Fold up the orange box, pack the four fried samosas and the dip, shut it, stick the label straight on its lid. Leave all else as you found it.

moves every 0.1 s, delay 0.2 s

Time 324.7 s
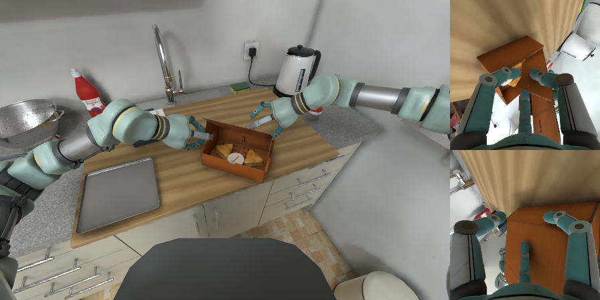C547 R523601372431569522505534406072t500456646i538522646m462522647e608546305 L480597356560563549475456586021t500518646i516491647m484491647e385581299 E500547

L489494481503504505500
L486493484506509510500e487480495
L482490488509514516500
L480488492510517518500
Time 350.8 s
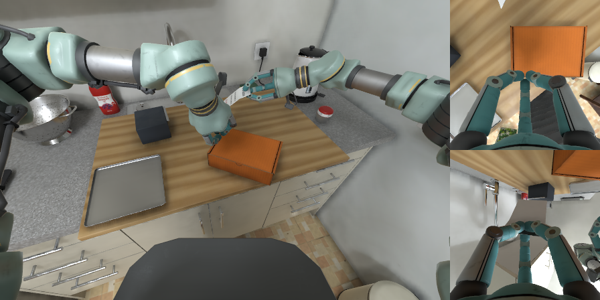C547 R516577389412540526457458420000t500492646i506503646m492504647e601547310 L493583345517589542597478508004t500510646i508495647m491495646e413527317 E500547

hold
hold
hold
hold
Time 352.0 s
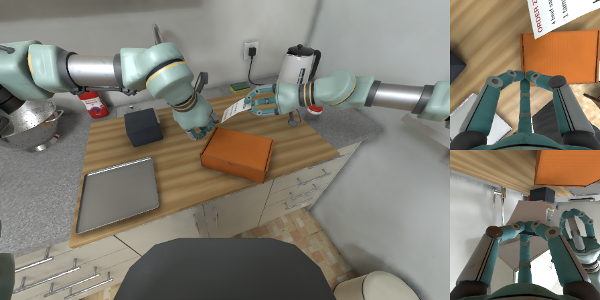C547 R517579371417540539446460426000t500492646i506503646m492504647e614540299 L481587354517589542597477508004t500510646i508495647m491495646e403532314 E500547

R494514461501509500500e487468501
R495514471501507499500e489487505
R496510483500504499500
R498504492500502499500
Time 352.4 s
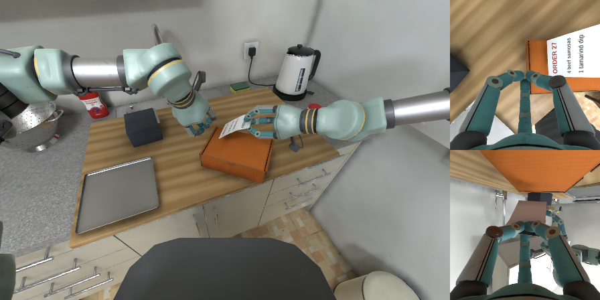C547 R515584354423539550437461433000t500492646i506503646m492504647e613523295 L480589359517589542597477508004t500510646i508495647m491495646e402533314 E500547

hold
hold
L500498499
R499499499
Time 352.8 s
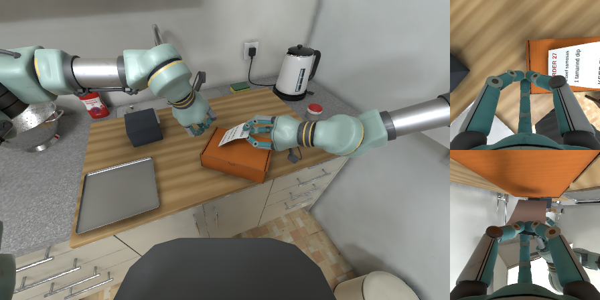C547 R514587350425540553434462435000t500492646i506503646m492504647e611522296 L480589359517589542597477508004t500510646i508495647m491495646e402534315 E500547

R500503500
R501508500
R501511500e505519503
R501511499 L502500499
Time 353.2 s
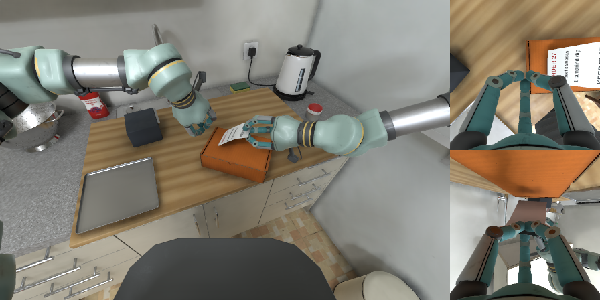C547 R514587351425540553434462435000t500492646i506503646m492504647e611523296 L480589359517589542597477508004t500510646i508495647m491495646e402533315 E500547

R503510498500500498500 L515502500
R504509497499500497500 L530505501
R505509497499500495500e499500502 L538510501
R506510497498500495500 L537515500
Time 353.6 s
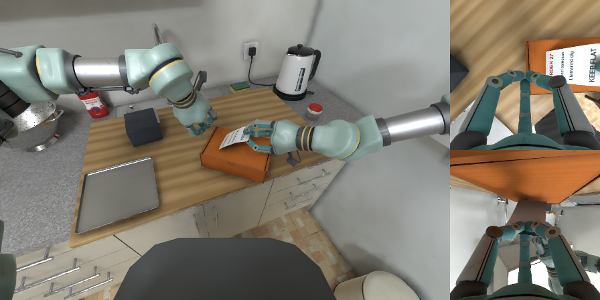C547 R515591351425540553434462435000t500492646i506503646m492504647e613527297 L482589359517589542597477508004t500510646i508495647m491495646e404533315 E500547

R506511497498500495500 L528517499
R504512496498500495500 L518516497
R502511496499500495500e496502504 L508511497
R501509497499500496500
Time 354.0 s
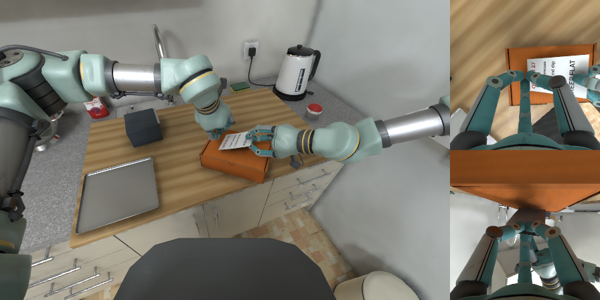C547 R517596350428546552432465436000t500492646i506503646m492504647e612527297 L494595360517589542597478508004t500510646i508495647m491495646e416536320 E500547

R501506498
hold
hold
hold
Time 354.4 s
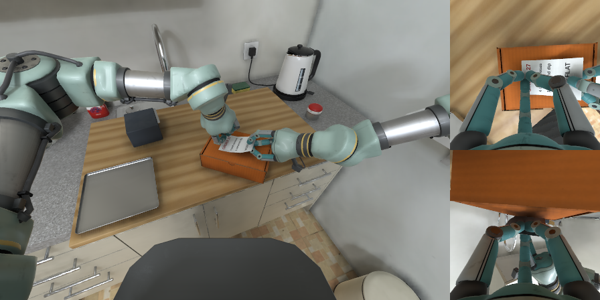C547 R519600349430550551430467437000t500492646i506503646m492504647e612527298 L497597359517589542597477508004t500510646i508495647m491495646e418538321 E500547

hold
L502505500
L505511501
L505514501
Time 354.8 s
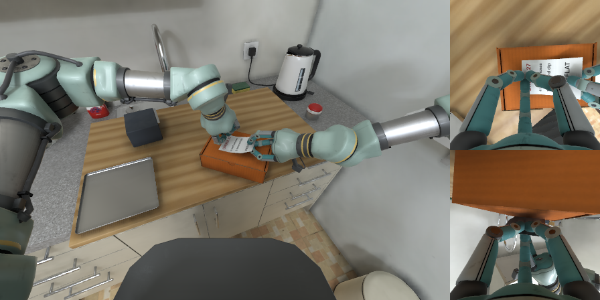C547 R519600350430550551430467437000t500492646i506503646m492504647e611527298 L497597359517589542597477508004t500510646i508495647m491495646e418538321 E500547

R499499499 L503512500
L500507499
L499504498
hold
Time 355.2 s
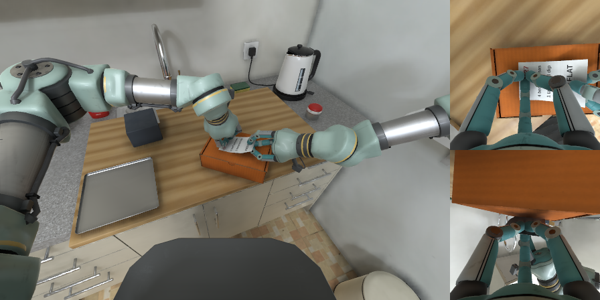C547 R519600350430550551430467437000t500492646i506503646m492504647e611527298 L499602360517589542597478508004t500510646i508495647m491495646e420541322 E500547

Lm499499501
hold
Lm497498502
hold
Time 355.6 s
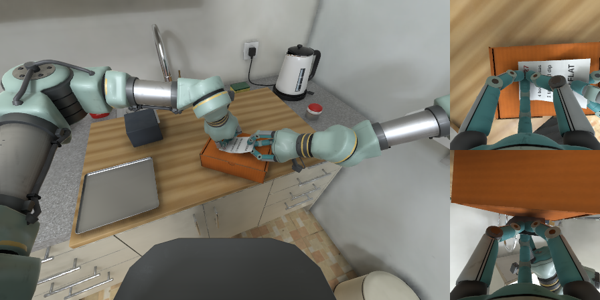C547 R519600350430550551430467437000t500492646i506503646m492504647e611527298 L499603360517589542597477508002t500510646i508495647m493496645e420542323 E500547

Rt500503498i496498497m505497497
Rt500501499i498499499m502499499
Rt500499500i501500500m499500500 Lm496497502
Rt500498500i502501500m498501500 Lm496497503
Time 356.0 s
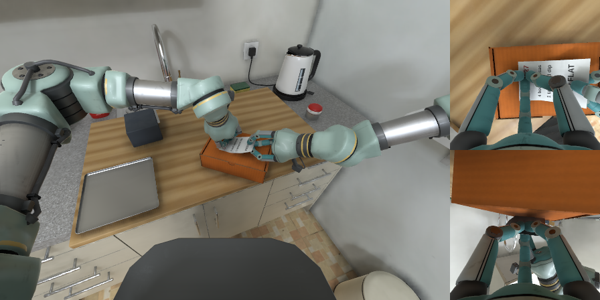C547 R519600350430550551430467437000t500492646i506503646m492504647e611527298 L499603360517589542597477508002t500510646i508495647m493496646e420542323 E500547

Rt500496500i503502500m497502500 Lm495497503
Rt500495500i504503500m496502499
Rt500494501i507505501m496503500 Lm495496503
Ri508506501
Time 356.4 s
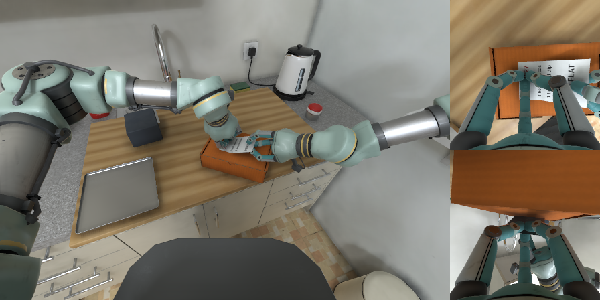C547 R519600350430550551430467437003t500491646i507503645m490505647e611527298 L499603360517589542597477508002t500510646i508495647m493496646e420542323 E500547

Rt500494502i508507502m499501500
Rt500493502i509507503 Lm495495503
Rt500493502i507506503 L499500499m494495503
Rt500496501i501501501
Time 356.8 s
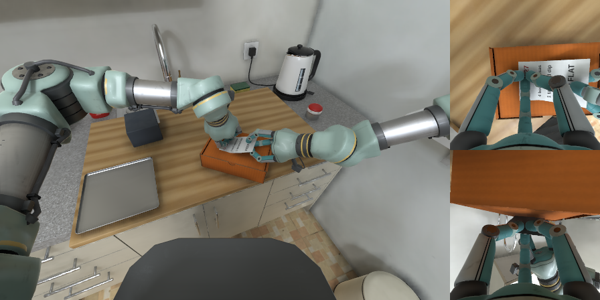C547 R519600350430550551430467437011t500487646i512506645m487508647e611527298 L499603360517589542597477508003t500510646i508495647m493496646e420542323 E500547

Rt500497501i498499500
R502498498
R506498497e509505494 Lm494495503
R512498495i499499500e514508489
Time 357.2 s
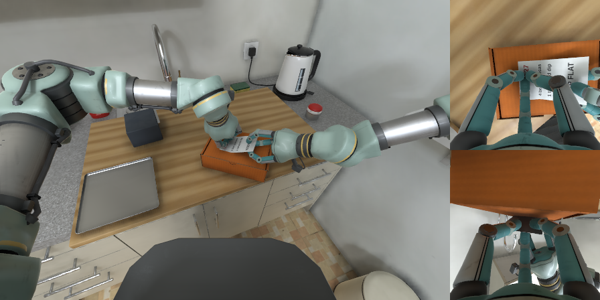C547 R519600350430550551430467437016t500484647i515509647m487507647e611527298 L499603360517589542597477508003t500510646i508495647m492496646e420542323 E500547

R518497492
R529495489t500501500 Lm494494503
R539494486
R544496485t500502499
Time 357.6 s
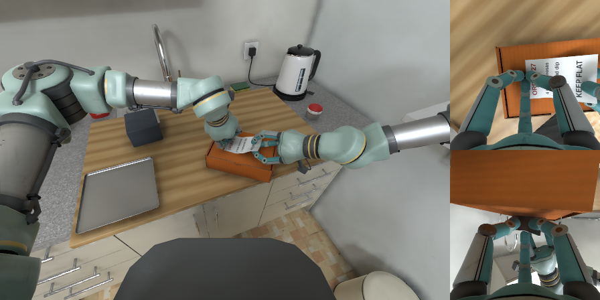C547 R524600348430550551430467437016t500482648i514508647m487507647e616529294 L499603360517589542597477508003t500510646i508495647m491496647e420542322 E500547

R542502485t500502499
R530514490500500501500t500502499
R516525496501500501500
R502528500501500502500e508541498 Lm495496502
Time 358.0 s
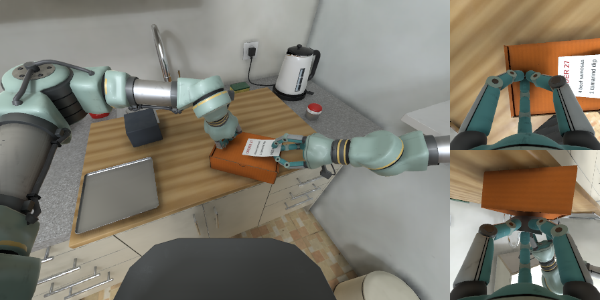C547 R539600343430550551430467437015t500484647i513508647m487507647e627531280 L499603360517589542597477508004t500510646i508495647m491494647e420542323 E500547

R495526502501500502500t500501500e504537503
R492526499t500496502i506498502e499528508
R489526498t500493504i509498503e494521513 Lm495497502
R488525497t500490506i512497504 Lm496499502
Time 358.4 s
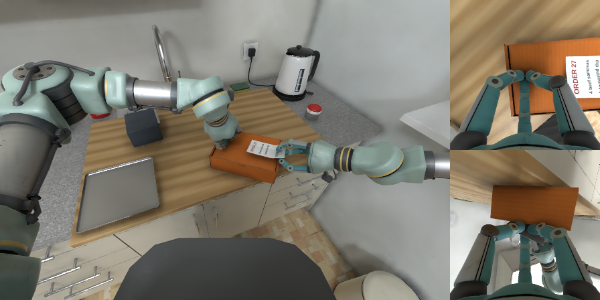C547 R541605346429545554431468435007t500492642i504512644m487507647e632543277 L499603361517589543597477508005t500510646i508495647m491493647e419542324 E500547

R488524496t500488507i514496505
R498500502500500500500t500485508i517496505 Lm495501502 B500500500
Rt500483509i519495506 Lm495501502
Rt500482509i520496506 Lm495501502
